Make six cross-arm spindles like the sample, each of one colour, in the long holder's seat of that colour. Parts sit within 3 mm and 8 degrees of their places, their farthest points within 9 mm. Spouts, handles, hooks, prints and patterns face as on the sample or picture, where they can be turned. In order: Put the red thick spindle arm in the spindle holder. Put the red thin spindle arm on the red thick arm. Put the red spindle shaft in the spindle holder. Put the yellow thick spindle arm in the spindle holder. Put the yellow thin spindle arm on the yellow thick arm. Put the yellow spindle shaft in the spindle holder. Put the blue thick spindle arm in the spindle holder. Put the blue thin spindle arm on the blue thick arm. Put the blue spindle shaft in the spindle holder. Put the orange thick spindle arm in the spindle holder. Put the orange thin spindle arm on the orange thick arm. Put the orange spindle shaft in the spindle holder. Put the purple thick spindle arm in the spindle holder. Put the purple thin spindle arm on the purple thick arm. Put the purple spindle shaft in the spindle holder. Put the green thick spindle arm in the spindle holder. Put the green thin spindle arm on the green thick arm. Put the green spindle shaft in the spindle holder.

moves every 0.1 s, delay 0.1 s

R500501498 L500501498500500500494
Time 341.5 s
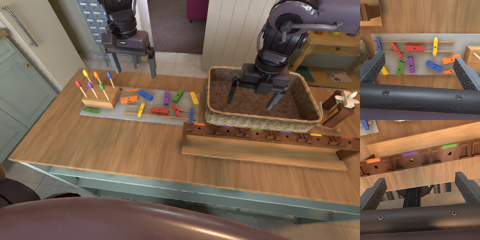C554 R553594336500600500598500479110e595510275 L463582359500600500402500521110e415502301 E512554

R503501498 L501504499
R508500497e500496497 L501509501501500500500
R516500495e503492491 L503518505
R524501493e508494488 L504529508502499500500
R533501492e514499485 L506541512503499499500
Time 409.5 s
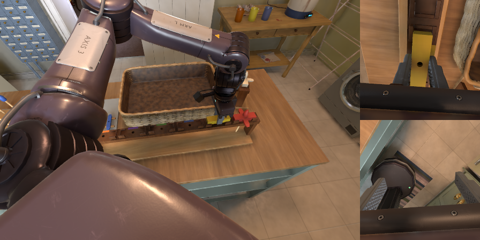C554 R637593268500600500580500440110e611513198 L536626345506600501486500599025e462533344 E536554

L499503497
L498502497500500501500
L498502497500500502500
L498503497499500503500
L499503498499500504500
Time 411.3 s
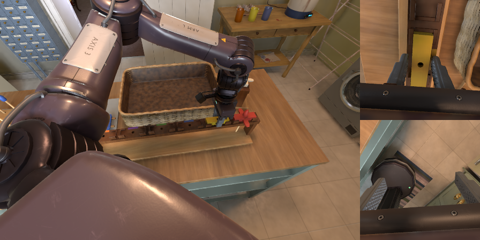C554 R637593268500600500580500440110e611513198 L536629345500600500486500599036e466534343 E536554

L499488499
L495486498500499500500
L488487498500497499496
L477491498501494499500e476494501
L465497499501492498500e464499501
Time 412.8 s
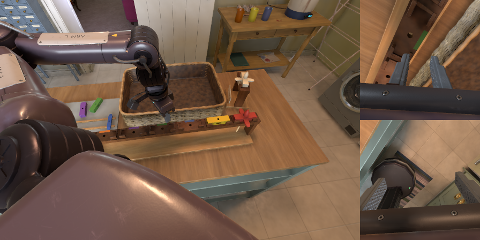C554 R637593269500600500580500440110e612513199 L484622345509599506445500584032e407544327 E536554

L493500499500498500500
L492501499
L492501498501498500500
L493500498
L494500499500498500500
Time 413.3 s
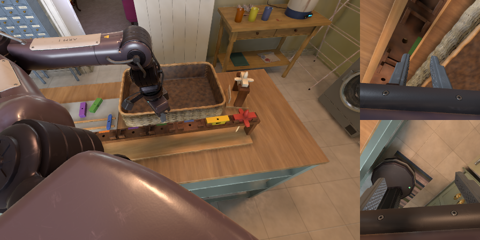C554 R637593268500600500580500440110e612513199 L480622345509599506442500582032e403546324 E536554

L494500499500498499500
L493500498
L493500498501499500500
L493501499501498500500
L494501498500498500500
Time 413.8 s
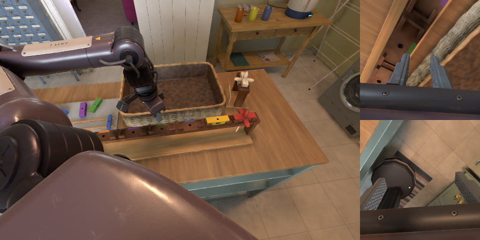C554 R637593268500600500580500440110e611513199 L476622345510599507440500580032e399549320 E536554

L494501497499498499500
L494501498500498499500
Re500500505 L488500499501497500500e494497492
L469499500502493499500e480496473
Re500499506 L446500499502488498500e468491447
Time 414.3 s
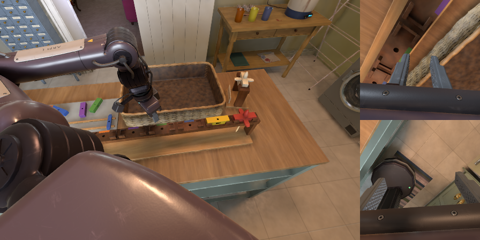C554 R637593268500600500580500440110e612513199 L473622345511599508437501578032e396551317 E536554

L432500500503485498500e467482433
L434500499503485498500e478471437
L439500499503485498500e488470443
L440500501503485499500e493480448
L440500501503485499500e497489453
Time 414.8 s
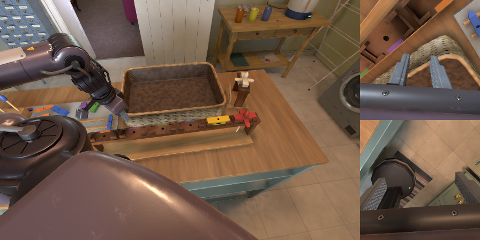C554 R638593269500600500580500440110e612513199 L441622346512598515419501559032e383540283 E536554

L439500500503485499500e500496460
L438500499503486499500
L438501499503486499500
L438504499503485499500
L440507499503485499500
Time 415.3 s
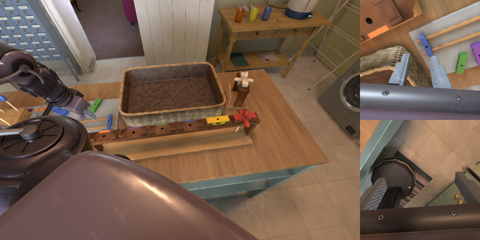C554 R637593269500600500580500440110e612513199 L407622347509597523406500535032e383536261 E536554

L442514499504486500500e501506492
L443521499504487500500e499511498
L446529500503487500500e497513504
L449534500503488500500e496516509
L452537499503489501500e496519511
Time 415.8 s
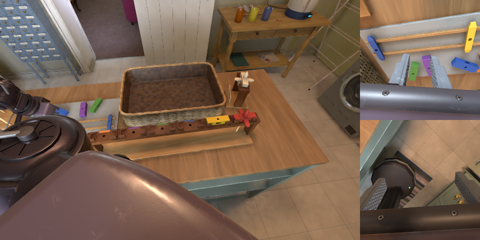C554 R638593269500600500580500440110e612513199 L375631347503595530400501509032e383540256 E536554

L454537499503489501500
L461533499502490501500
L468527500502492501500
L479518500502495500500
L488510499501497500500
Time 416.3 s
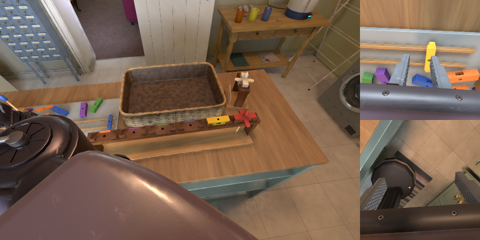C554 R638594269500600500580500440110e612513199 L352650347497594534400500490032e382550262 E536554

L494505499
L499502499
hold
hold
L500503500
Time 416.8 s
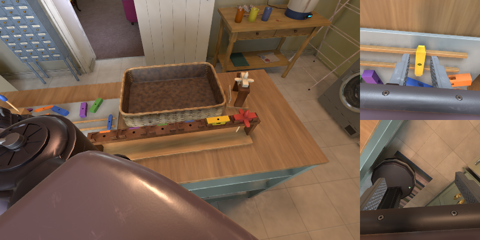C554 R638594269500600500580500440110e612513199 L348653347496594535401500488032e381552264 E536554

L499507501500499500500
L499511503
L499513503
L500511503
L500508502
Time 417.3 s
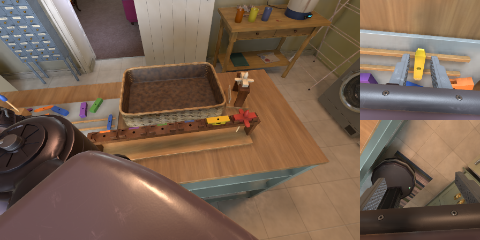C554 R638594269500600500580500440110e612513199 L347657349496594535401500487032e381554267 E536554

L500504500
hold
hold
L500500499500500501468
hold
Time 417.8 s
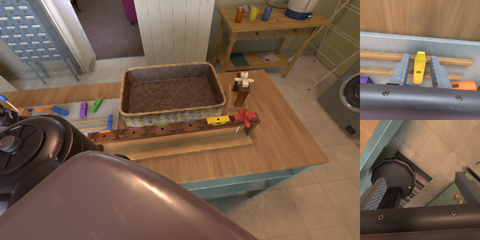C554 R638594269500600500580500440110e612513199 L347659350496594535401500487032e381556268 E536554

hold
hold
hold
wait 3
L501494497
L501486495
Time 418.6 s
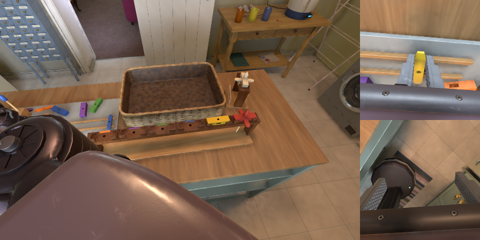C554 R638594269500600500580500440110e612513199 L347659350495594535401499487017e381555268 E536554

L500474497
L500463502
L501452509
L502446514500502499500
L511451515500506499500
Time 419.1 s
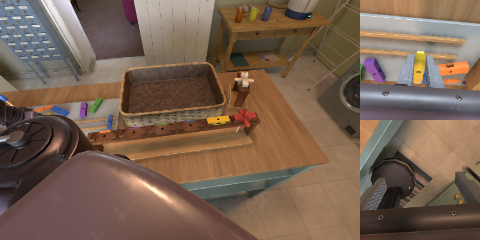C554 R638594269500600500580500440110e612513199 L347642351495594535401499487017e381547265 E536554

L523461513500511500500
L538475510499518500500e501490503
L551487508498524500500
L559496508498527500500
L564500507498529500500
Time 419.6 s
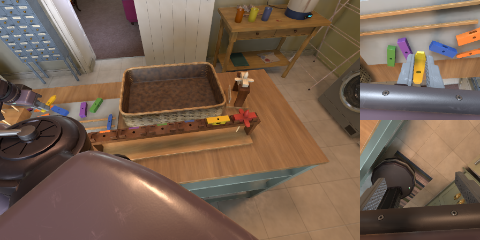C554 R638593269500600500580500440110e612513199 L363624358504594533401499513017e382539266 E536554

L565501505498531500500
L565500505498531500500
L565501505498531501500
L564501504498530501500
L564501504499530501500e503505534
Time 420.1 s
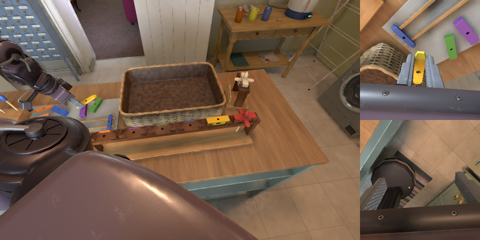C554 R638593269500600500580500440110e612513199 L398624362519596522424500565017e382535274 E536554

L564501505499530501500
L563500505499530501500
L563500504499531502500
L563501504500531502500
L563501505500530502500
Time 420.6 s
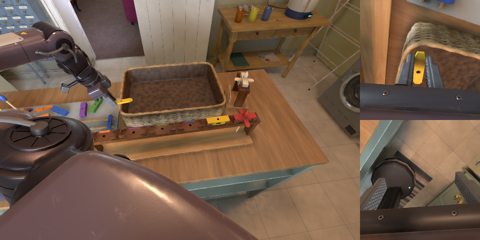C554 R638593269500600500580500440110e612513199 L433624365525597507473500596017e386538294 E536554

L562500505500530502500
L559500505500529502500
L545500503500522501500
L531500501501515500500
Re500500505 L523500500501511500500e520507521
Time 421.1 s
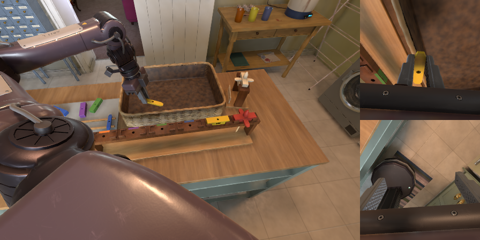C554 R637593268500600500580500440110e611513198 L464624368521597494526501597017e398550319 E536554

L522501500501511501500e520503521
Re500499507 L524499502501511501500e523498521
L535501502500517501500e533495529
Re499497506 L551500505501525501500e550489535
L561501505501530502500e562482537
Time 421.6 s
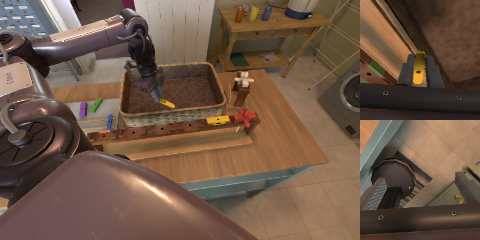C554 R637593268500600500580500440110e612514199 L479624370518598490549500587017e410551330 E536554

L563500506502530502500e571475531
L562500506502530501500e575470522
L560500506502530500500e578468512
L556500505503528500500e577477504
L551500503503526500500
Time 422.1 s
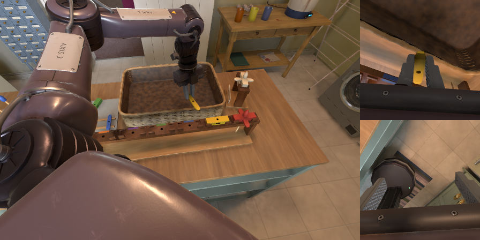C554 R637593268500600500580500440110e611513198 L512624374508598484589501547017e447537344 E536554

L540501494502520500500
L529501484501513500500
L516501480501507500500
L507500481
L502500487
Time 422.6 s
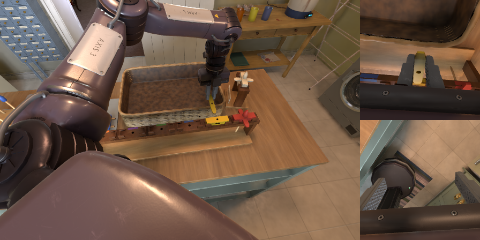C554 R637594268500600500580500440110e611513198 L532624371502599486599500515017e468534343 E536554

L500500494499500500500
L500501498
hold
hold
hold
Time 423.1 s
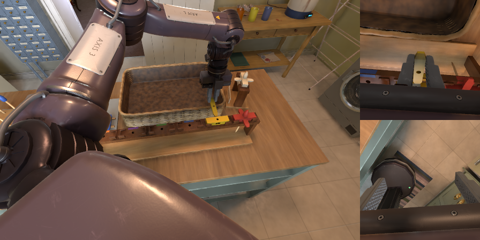C554 R637593268500600500580500440110e611513198 L533624368502599485599500515017e468534343 E536554

hold
R500501498 L499500497
hold
hold
L501501494
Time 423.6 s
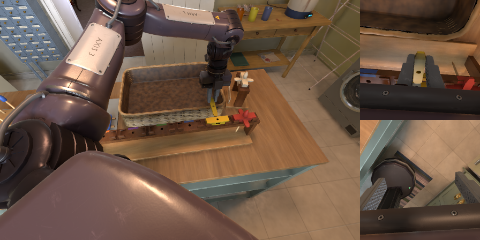C554 R637593268500600500580500440110e611513198 L532624368502599485599500515017e468534343 E536554

L501502489
L501502488501500500500
L501502491
L502502493
L502502494
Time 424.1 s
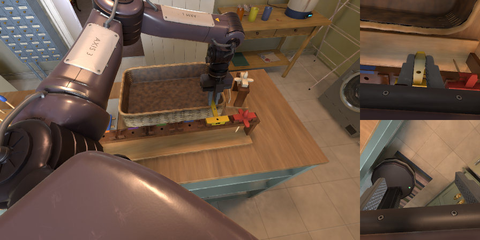C554 R637593268500600500580500440110e611513198 L533625364502599486599500515017e466534343 E536554

L499501495
L497501495
L499502495499501500500
L502503495497501500500
L501506493491501500500
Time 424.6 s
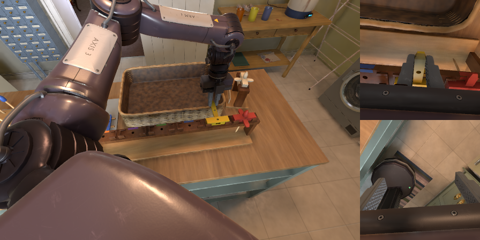C554 R637594268500600500580500440110e611513198 L533625363503599486599499515017e465534343 E536554

L500508492487501499500
L499507493491500499500
L499503496497500499500
hold
hold
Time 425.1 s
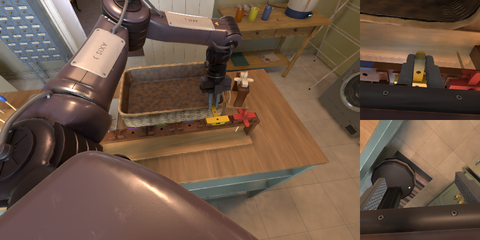C554 R637594268500600500580500440110e611513198 L533627362504596472599500515017e468537343 E536554

L501502495497500500500
L502503490494500499500
L503503483495500499500
L503501477
L502500477
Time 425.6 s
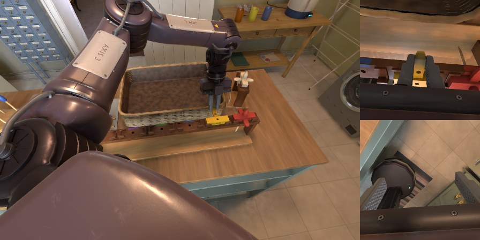C554 R637594268500600500580500440110e611513198 L534628358505594466599500514017e469539343 E536554

L501500483
L501501491
L500501496
L500500498
hold
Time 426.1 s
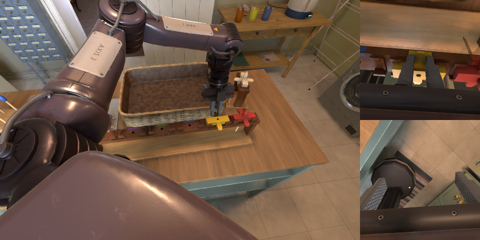C554 R637593268500600500580500440110e611513198 L535628351505594466599500514017e466539344 E536554

L500500498500500500510
L499500498500500500509
hold
L500501498
hold
hold
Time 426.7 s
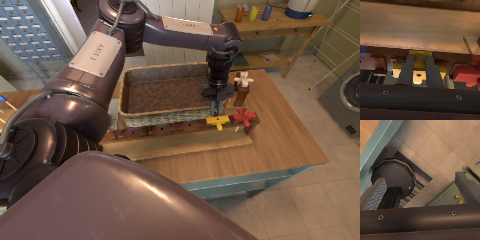C554 R637593268500600500580500440110e611513198 L535628352505594466599500514024e466539344 E536554

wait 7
L500501498
hold
hold
hold
L500494500
L499487500e506488497
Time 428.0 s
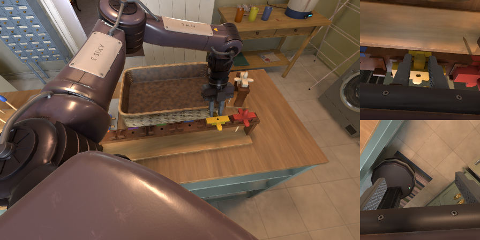C554 R637593268500600500580500440110e611513198 L535628351505594466599500514026e466539344 E536554

L496477496e500479496
L491469490e492477496
L487466484e485474495
L485468480e484477495
L489476484e489485496
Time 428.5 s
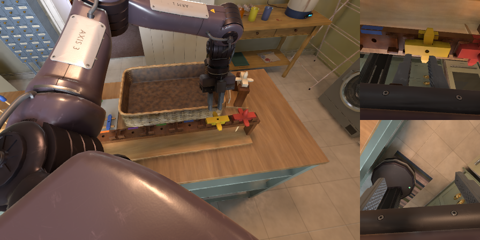C554 R637593268500600500580500440110e611513198 L531613348505594466599500514026e461529342 E536554

L493486489
L497494494
hold
hold
hold
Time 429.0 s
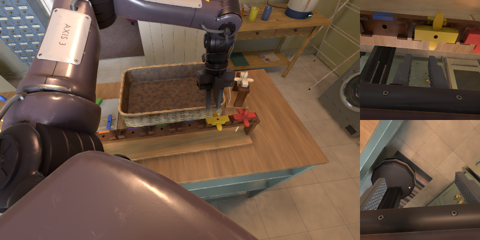C554 R637594268500600500580500440110e611513198 L528608344505594466599500514026e455524341 E536554

hold
B496505502
B489513505
B480523509
B473532514
B467539517
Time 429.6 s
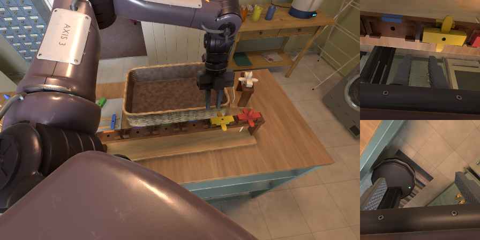C554 R636594268499600500580500440110e609513198 L527608344504594466599501514026e453524341 E536554

B463544519
B460547519
B459548520
B460546520
B462544519
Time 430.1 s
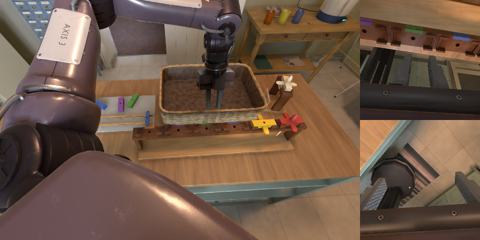C554 R637593268500600500580500440110e612513197 L528608344505594466599500514026e456524340 E536554

B466539517
B471533514
B478525511
B485517508
B493508504
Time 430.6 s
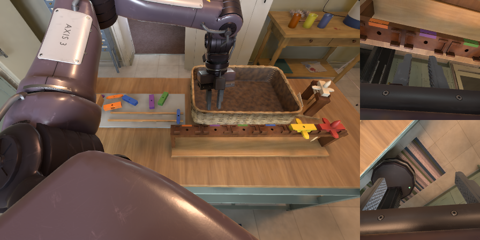C554 R638593268500600500580500440110e613513199 L529608344505594466599500514026e458524342 E536554

B497506502
B494512505
B486524509
B479535514
B474544517
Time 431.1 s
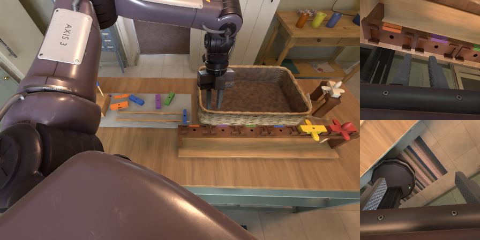C554 R636595269499600500580501440110e608513199 L527608344504594466599501514026e452524341 E536554

B470549520
B468552521
B467553521
B467553521
B469550520
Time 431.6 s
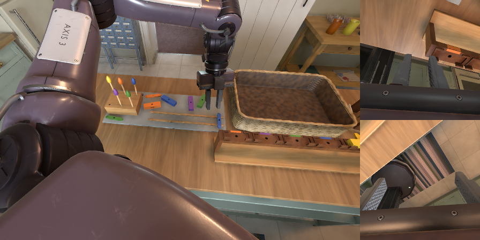C554 R637593268500600500580500440110e611513198 L528608344505594466599500514026e455524341 E536554

L499500498 B472546519
B476539516
B481531513
B488521509
B494511505
